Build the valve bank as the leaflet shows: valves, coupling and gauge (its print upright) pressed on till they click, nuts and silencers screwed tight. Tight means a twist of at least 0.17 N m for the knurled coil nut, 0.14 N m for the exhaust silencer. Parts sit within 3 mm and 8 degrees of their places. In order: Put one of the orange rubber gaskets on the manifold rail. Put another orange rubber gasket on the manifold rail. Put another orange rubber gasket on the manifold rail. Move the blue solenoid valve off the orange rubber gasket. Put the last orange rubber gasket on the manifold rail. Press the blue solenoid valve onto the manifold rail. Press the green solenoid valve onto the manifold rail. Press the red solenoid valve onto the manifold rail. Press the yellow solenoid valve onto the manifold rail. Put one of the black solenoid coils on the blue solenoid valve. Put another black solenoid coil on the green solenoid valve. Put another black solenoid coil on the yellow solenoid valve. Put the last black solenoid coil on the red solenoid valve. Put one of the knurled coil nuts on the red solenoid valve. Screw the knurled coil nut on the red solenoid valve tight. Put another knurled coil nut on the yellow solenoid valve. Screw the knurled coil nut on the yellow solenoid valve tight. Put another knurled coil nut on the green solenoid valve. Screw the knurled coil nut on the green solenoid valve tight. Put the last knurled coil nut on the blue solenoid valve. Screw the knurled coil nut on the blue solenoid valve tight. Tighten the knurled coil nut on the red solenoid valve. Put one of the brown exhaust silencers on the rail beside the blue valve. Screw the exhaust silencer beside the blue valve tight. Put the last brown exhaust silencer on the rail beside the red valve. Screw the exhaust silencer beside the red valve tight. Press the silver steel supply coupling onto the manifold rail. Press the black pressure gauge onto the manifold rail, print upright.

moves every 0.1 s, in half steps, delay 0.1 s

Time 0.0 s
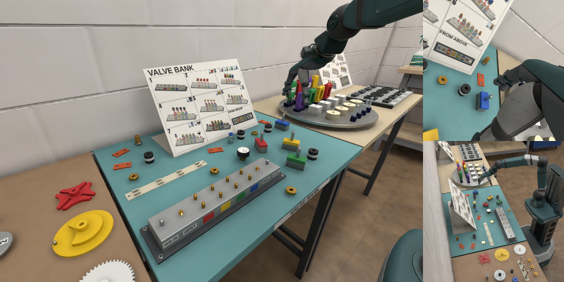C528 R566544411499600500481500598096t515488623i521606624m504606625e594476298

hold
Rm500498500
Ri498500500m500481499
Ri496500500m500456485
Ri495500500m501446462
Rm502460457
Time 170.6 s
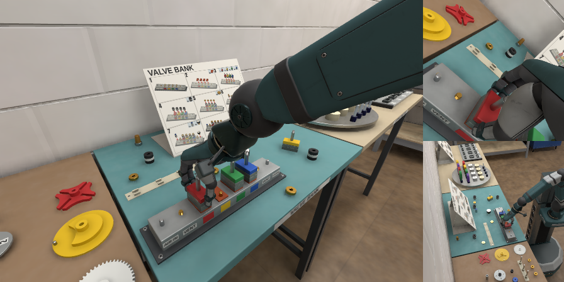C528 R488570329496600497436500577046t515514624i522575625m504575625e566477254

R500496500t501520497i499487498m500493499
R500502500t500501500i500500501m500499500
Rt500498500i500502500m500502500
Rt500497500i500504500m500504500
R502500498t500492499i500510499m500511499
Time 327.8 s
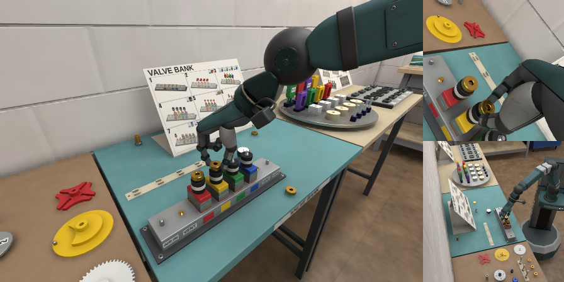C528 R498556336500600500414500551010t514530625i516565626m506545570e599483280

Rt501496500i500504500
Rt497498500i504502500
Rt490501500i509499500
Rt486505500i513495500
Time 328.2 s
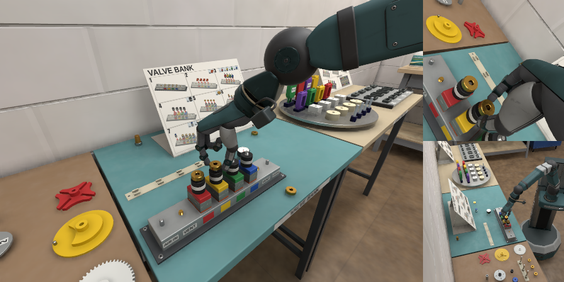C528 R498556336500600500414500551014t511527625i520568626m506545570e599483280

Rt488507500i511493500
Rt495508499i505493499
Rt503509499i498492498
Rt508510499i495490498
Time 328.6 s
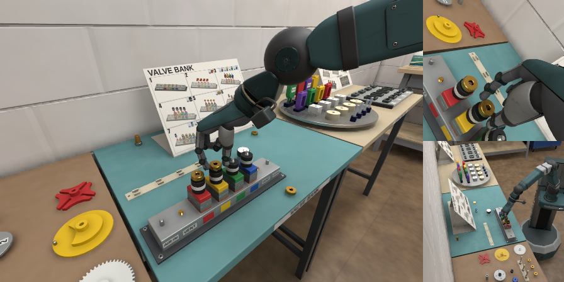C528 R498556336500600500414500551002t501536625i529560625m506545570e599483280

Rt509506500i495492499
Ri495493498
Rt508505499
Rt509505499i495493497
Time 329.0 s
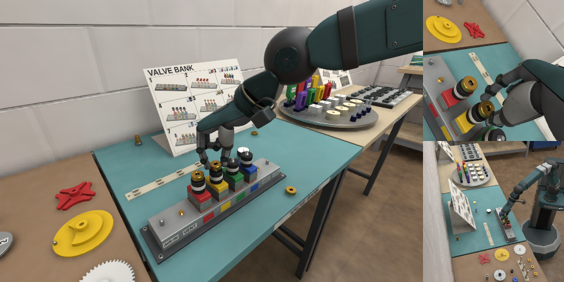C528 R498556336500600500414500551002t503535625i527560626m506545570e599483280

Rt510505498i494494497
Rt511506498i494494497
Rt511507498i494493497
Rt510508498i495491497
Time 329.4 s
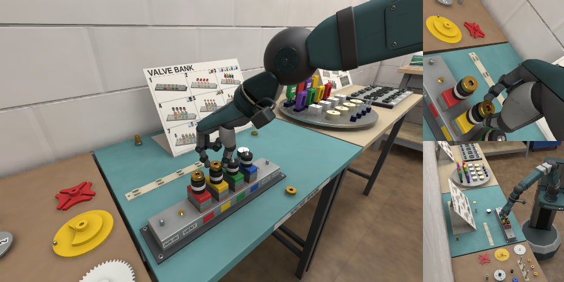C528 R498556336500600500414500551007t508532625i521564626m506545570e599483280

Rt509509498
Rt504499500i497499500
Rt502497500i499502500
Rt500495500i499504500
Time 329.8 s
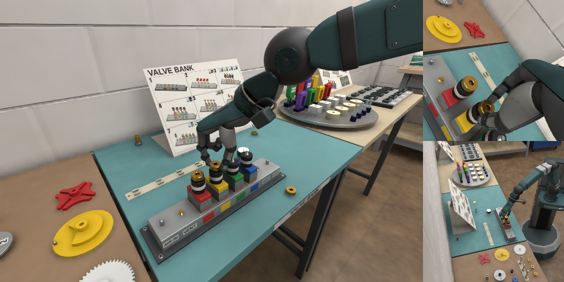C528 R498556336500600500414500551011t515529625i515566626m506545570e599483280

Rt498497499i502503499
Rt492499500i507500500
Rt487504500i512496500
Rt487507500i513493500
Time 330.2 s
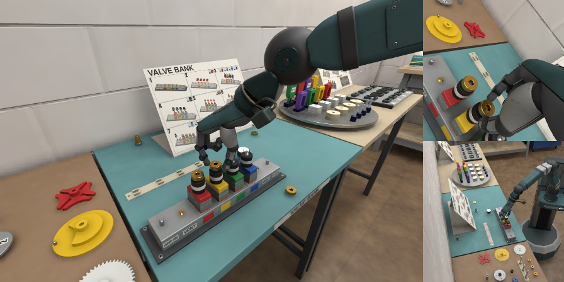C528 R498556336500600500414500551015t510527625i520568626m506545570e599483280

Rt493508500i508493500
Rt500509499i501493499
Rt506510499i495491498
Rt508509499i494490498
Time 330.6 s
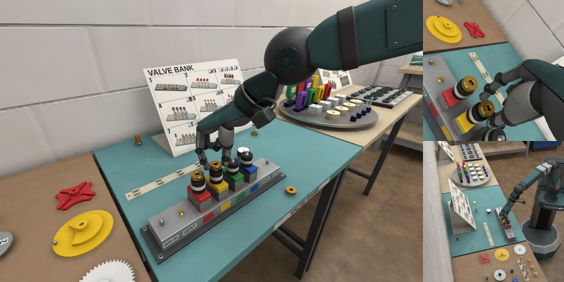C528 R498556336500600500414500551000t502537625i529559625m506545570e599483280

Rt508505500i496493498
Rt508504500i496494498
Rt509504499i495494497
Rt509505498i494494497
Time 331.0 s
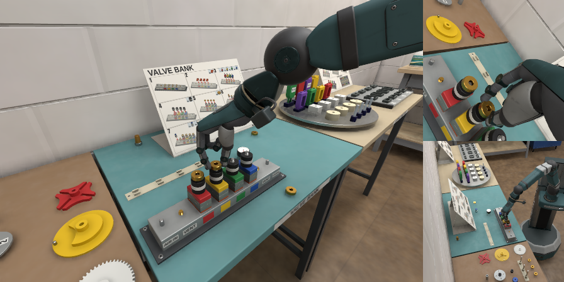C528 R498556336500600500414500551002t503536625i526560626m506545570e599483280

Rt510505498i494494497
Rt510506498i494494497
Rt510508498
Rt509509498i496492498
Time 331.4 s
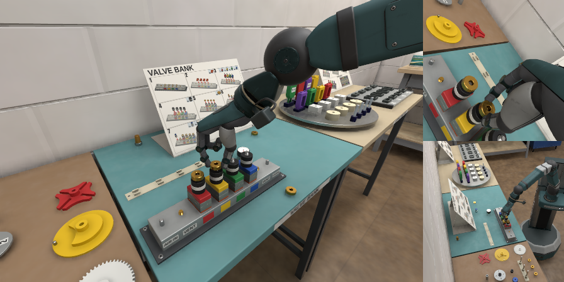C528 R498556336500600500414500551008t510531625i518564625m506545570e599483280

hold
Rt503498500i498501500
R500500500t501495500i499504500
Rt500496500i501504500
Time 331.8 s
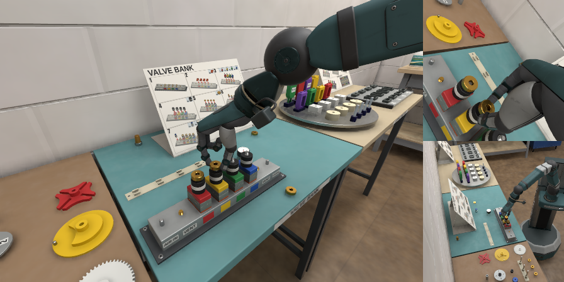C528 R498556336500600500414500551011t515530625i515565626m506545570e599483280

Rt495498500i505502500
Rt489502500i510498500
Rt486506500i513494500
Rt490508499i510493499
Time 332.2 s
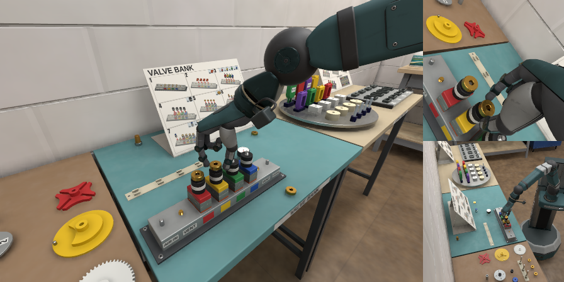C528 R498556335500600500414500551013t507528625i523567626m506545570e599483280

Rt497508499i504493499
Rt504509499i497492498
Rt507509499i494490498
Rt508506500i495493499
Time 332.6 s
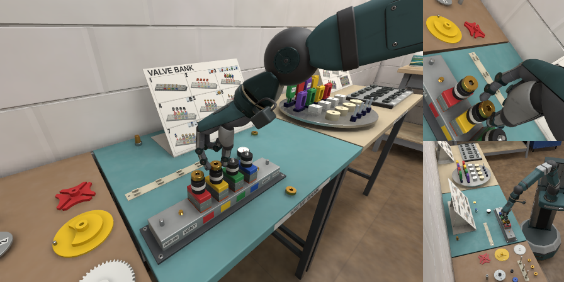C528 R498556336500600500414500551000t502537625i528559625m506545570e599483280

Rt508505500
Ri496494498
Rt509505499i495494497
Rt510505498i494494497
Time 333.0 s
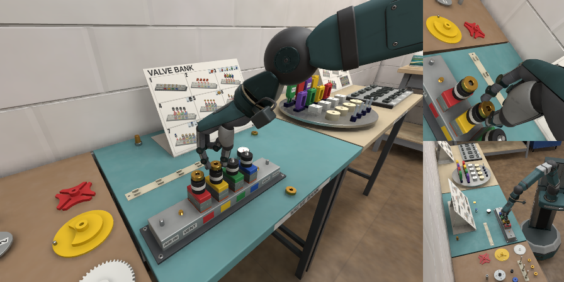C528 R498556335500600500414500551003t504535625i525560626m506545570e599483280

Rt511506498i494494497
Rt511507497i495493497
Rt510508497i495492497
Rt509509497
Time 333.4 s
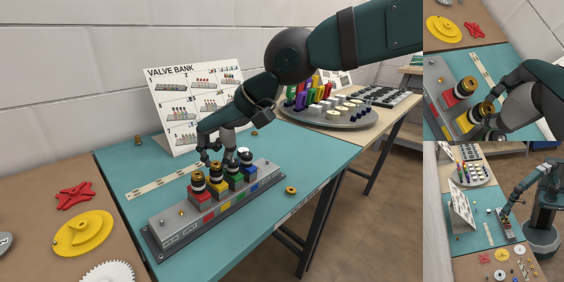C528 R498556335500600500414500551009t511531625i518564626m506545570e599483280

Rt504500500i497500500
Rt502497500i499503500
Rt501496500i500504500
Rt497498500i503503500
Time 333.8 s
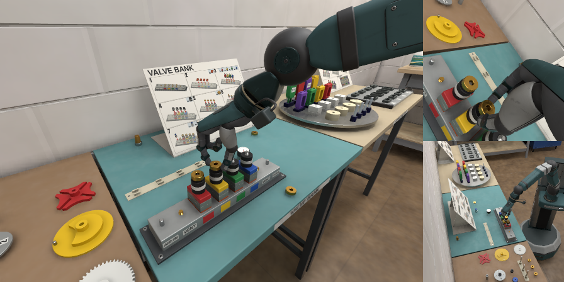C528 R498556335500600500414500551013t515528625i515566626m506545570e599483280

Rt491500500i508500500
Rt487505500i513496500
Rt487507500i512493500
Rt494508500i506493500
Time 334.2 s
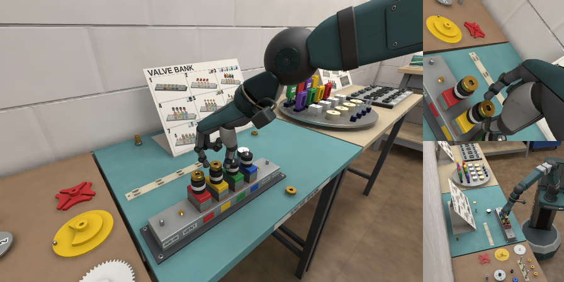C528 R498556335500600500414500551011t504529625i526566626m506545570e599483280

Rt501509500i499492499
Rt507510499i495491498
Rt508509499i495491497
Rt509506500i496493498
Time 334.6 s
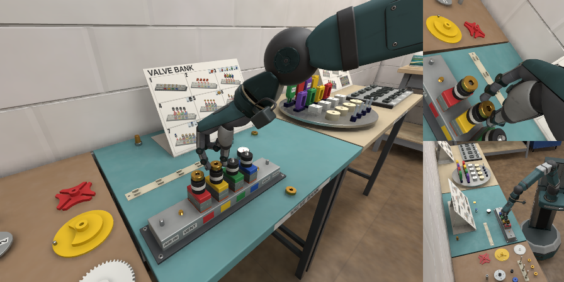C528 R498556336500600500414500551001t501536625i528559626m506545570e599483280

Ri496494498
Rt509505499i495494498
Rt510505498i495494497
Rt511506498i494494497
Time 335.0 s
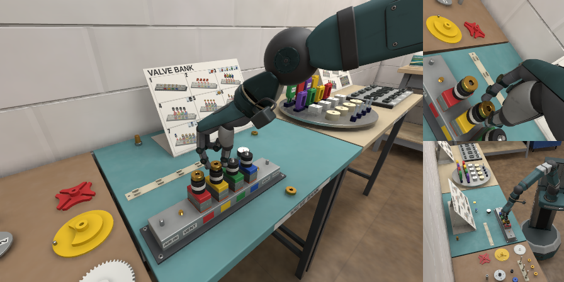C528 R498556335500600500414500551004t504534625i525561626m506545570e599483280

Rt511507498i494493497
Rt511508497i495492497
Ri496491497
Rt508510497
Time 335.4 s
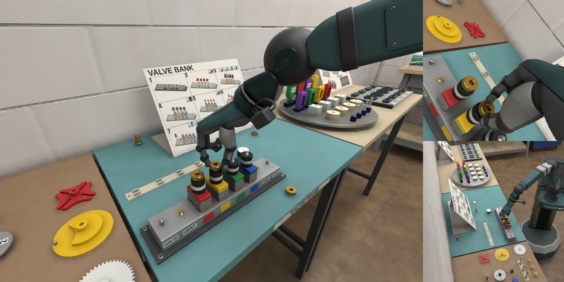C528 R498556336500600500414500551009t513531625i517565626m506545570e599483280

Rt502498500i498501500
Rt501496500i500504500
Rt499496500i502504500
Rt494498500i506501500
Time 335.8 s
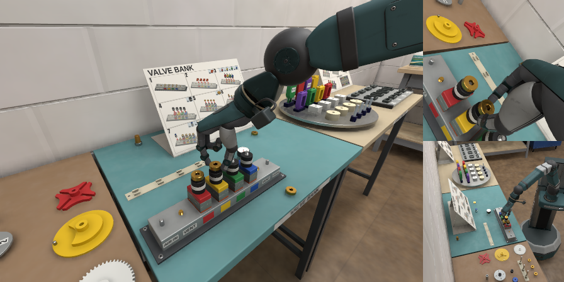C528 R498556335500600500414500551014t514527625i516568626m506545570e599483280

Rt488502500i511497500
Rt486506500i512494500
Rt491508500i509493500
Rt498509499i502493499
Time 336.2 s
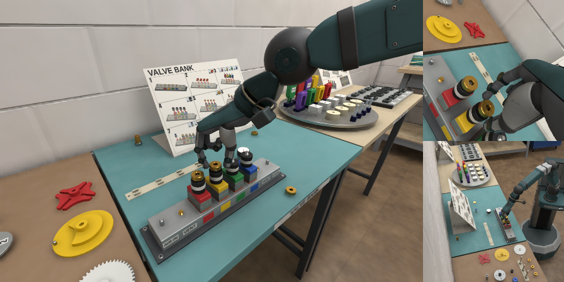C528 R498556335500600500414500551008t500531625i529563626m506545570e599483280

Rt506510499i497491498
Rt508510499i494490497
Rt508505500i495493498
Rt508505500
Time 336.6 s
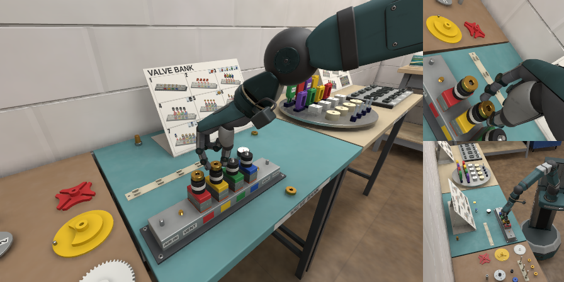C528 R498556335500600500414500551001t502536625i527560625m506545570e599483280

Rt509505499i496494498
Rt509505499i495494498
Rt510506498i494494497
Rt510506498i494493497
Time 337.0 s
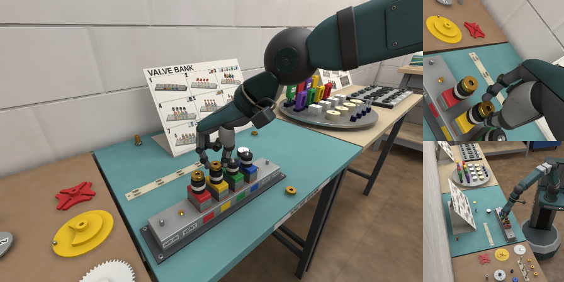C528 R498556335500600500414500551006t506533625i523562626m506545570e599483280

Rt510507497i495492497
Rt509508497i496491497
Ri497491498
Rt502499500i497501500
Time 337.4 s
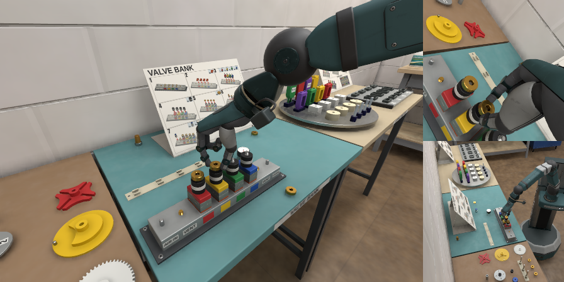C528 R498556336500600500414500551009t513531625i517564626m506545570e599483280

Rt501496500i499504500
Rt500496500
Rt496497500i504502500
R500502500t490501500i509499500
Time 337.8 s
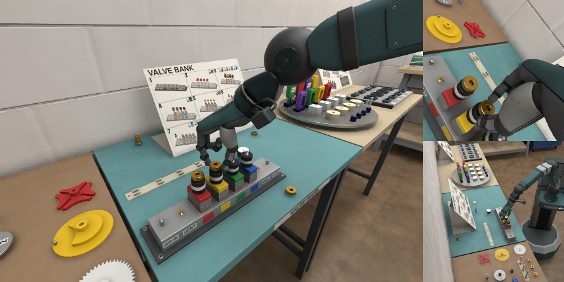C528 R498556335500600500414500551014t514527625i516568626m506545570e599483280

Rt487505500i513495500
Rt488507500i511494500
Rt495508500i505493499
Rt503509499i499492498
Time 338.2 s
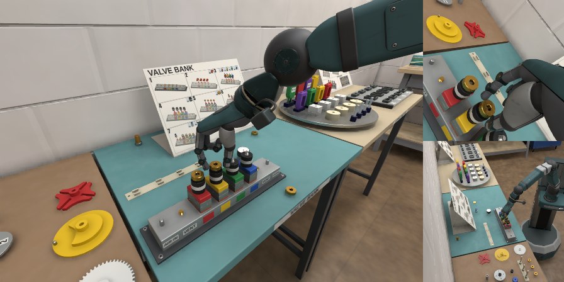C528 R498556335500600500414500551006t499533625i530562626m506545570e599483280

Rt508510499i495490498
Rt509506500i495493499
hold
Ri496494498
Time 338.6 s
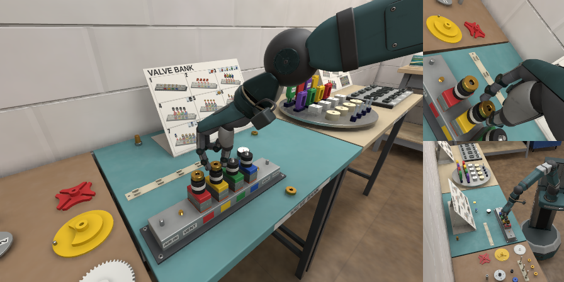C528 R498556335500600500414500551001t503536625i527559626m506545570e599483280

Rt508505499i495494497
Rt509505498i494494497
Rt511505498i494494497
Rt511507497i494494497
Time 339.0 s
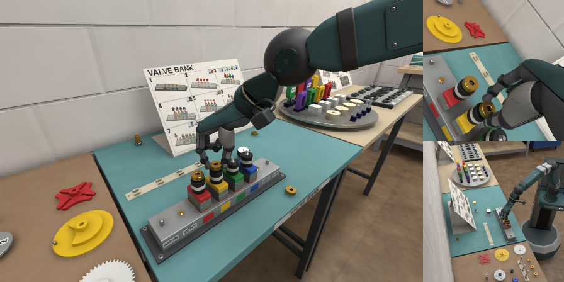C528 R498556335500600500414500551005t506533625i523562626m506545570e599483280

Rt510508497i495493497
Rt508509498
Rt504500500i497500500
Rt502497500i498503500
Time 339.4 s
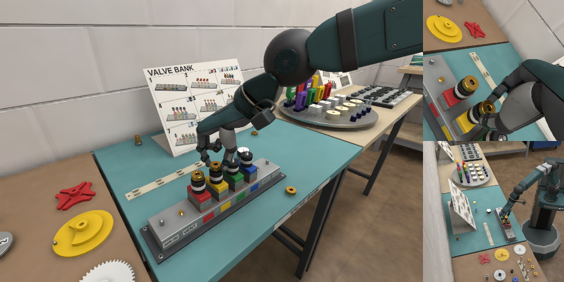C528 R498557335500600500414500551009t513530625i516564625m506545570e599483280

Rt502496500i499504500
Rt498497500i502503500
Rt493499500i508501500
Rt487504500i512497500
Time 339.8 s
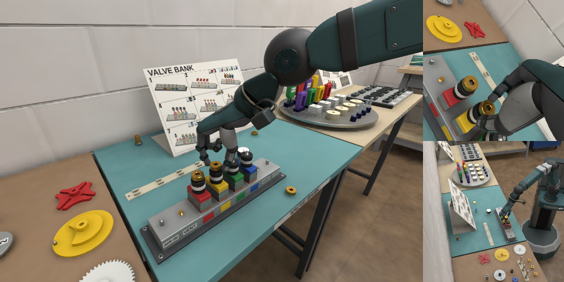C528 R498556335500600500414500551015t513527625i517568626m506545570e599483280

Rt487507500i513494500
Rt492508500i507493500
Rt500509499i500492499
Rt506510499i495490498
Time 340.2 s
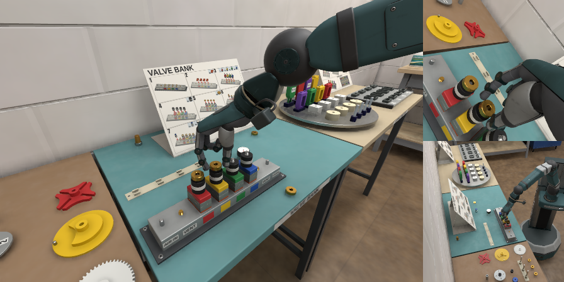C528 R498556335500600500414500551003t500535625i530560625m506545570e599483280

Rt508509499i495490498
Rt508505500i496493498
Rt508505500i496494498
Rt508504499i495494497
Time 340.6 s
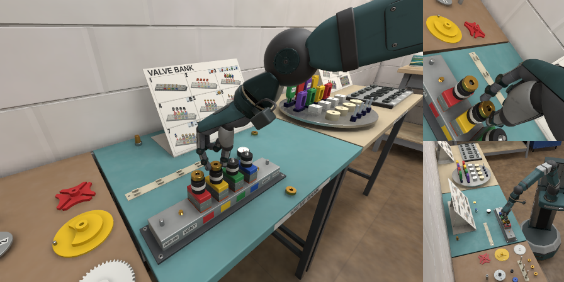C528 R498556335500600500414500551001t503536625i527559626m506545570e599483280

Rt510505498i495494497
Rt510505498i494494497
Rt511506498i494494497
Rt511507498i495493497
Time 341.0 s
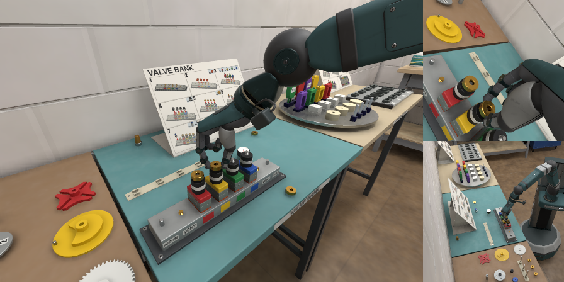C528 R498557335500600500414500551007t507532625i521563626m506545570e599483280

Rt510509498i496492498
hold
Rt503499500i498501500
Rt502496500i499504500
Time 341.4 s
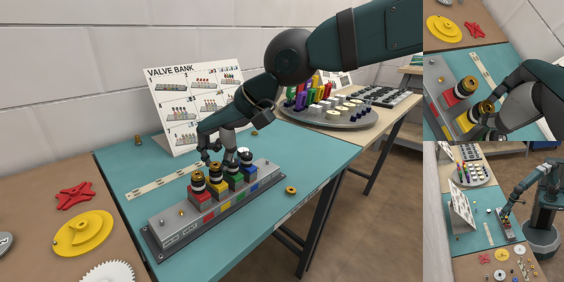C528 R498557335500600500414500551010t514530625i516565626m506545570e599483280

Rt500496499i500503499
Rt495498500i505502500
Rt489502500i510498500
Rt486506500i513495500
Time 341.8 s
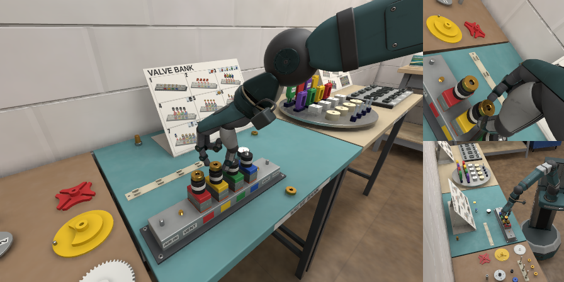C528 R498556335500600500414500551015t509527625i521568626m506545570e599483280

Rt490508500i510493500
Rt497508499i504493499
Rt504509499i497491498
Rt508510499i495490498
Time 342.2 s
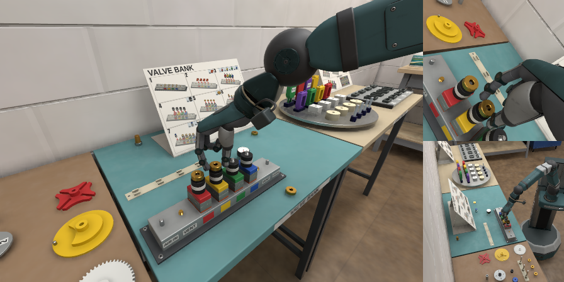C528 R498556335500600500414500551001t501536625i529560625m506545570e599483280

Rt508506500i495493498
Rt508505500
Rt508505499i495493497
Rt509505499i495494498
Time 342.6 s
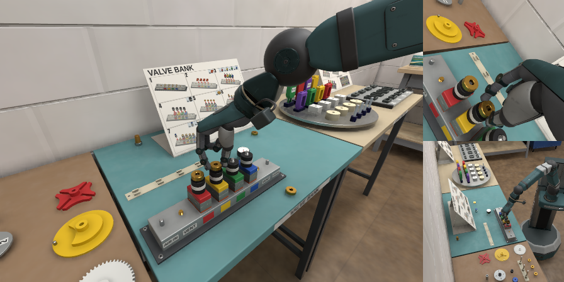C528 R498556335500600500414500551002t503535625i527560626m506545570e599483280

Rt510505499i494494498
Rt511506498i494494497
Rt511507498i494493497
Rt511509497i495492497
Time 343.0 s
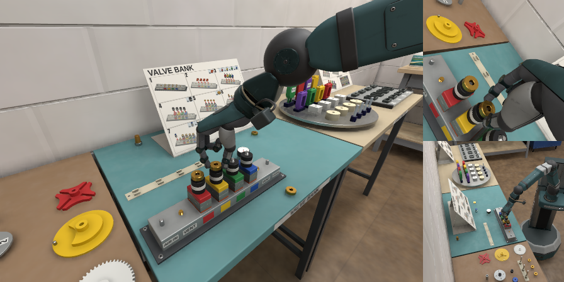C528 R498557336500600500414500551008t509532625i519564626m506545570e599483280

hold
Rt504499500i498500500
Rt502496500i499502500
Rt501496500i500503500
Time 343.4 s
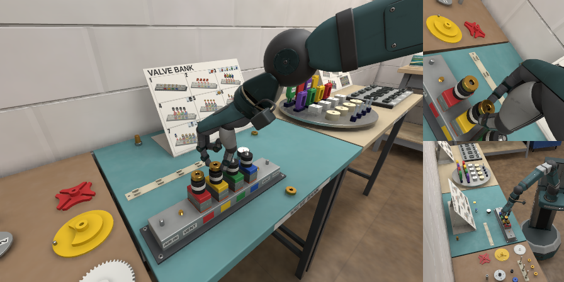C528 R498557335500600500414500551011t514530625i515566626m506545570e599483280

Rt498497500i503502500
Rt492500500i509500500
Rt487504500i512496500
Rt487507500i512493500
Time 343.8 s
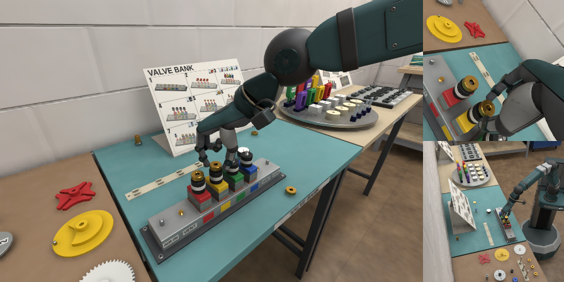C528 R498556335500600500414500551014t509527625i522568626m506545570e599483280

Rt493508499i506493499
Rt501509499i499492498
Rt507510499i495491498
Rt508509499i495491498
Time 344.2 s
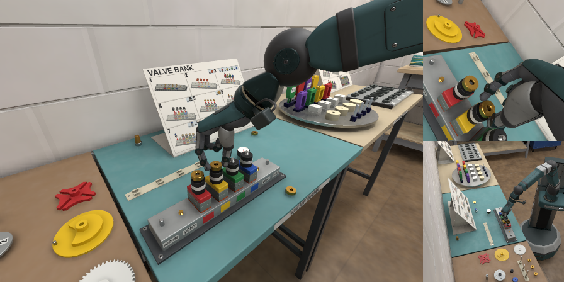C528 R498556335500600500414500551001t501536624i528559625m506545570e599483280

Rt509505500i496494499
Ri496494498
Rt509505499i495494497
Rt509505498i494494497
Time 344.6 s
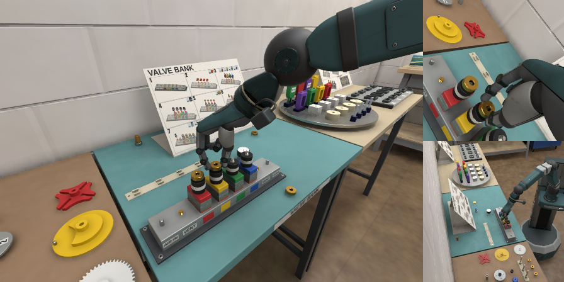C528 R498556335500600500414500551003t504535625i526561626m506545570e599483280

Rt510506498i494494497
Rt510507498i494493497
Rt509508498i495492498
Rt508509498i496491498
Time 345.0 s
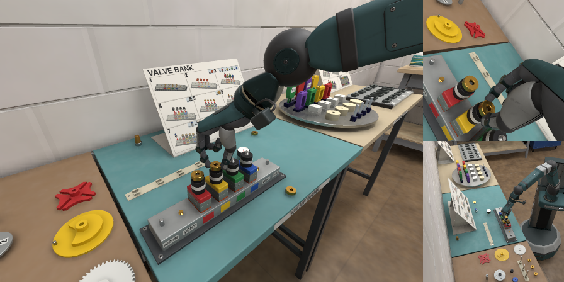C528 R498557335500600500414500551008t510532625i519564626m506545570e599483280

Ri498491498
Rt502498499i498502499
Rt501495499i500504499
Rt499496500i502504500
